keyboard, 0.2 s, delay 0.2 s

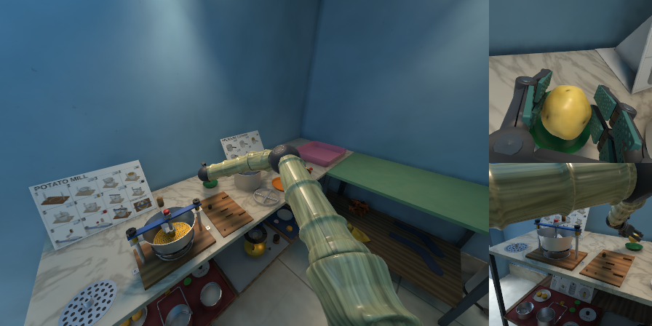R -247 584 984, -13 53 84, 99 0 15, 60. Camera 674, 0 45 90, 100 0 0

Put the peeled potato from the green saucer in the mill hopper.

> a1 r29 s46 k3 q3 l1 x5
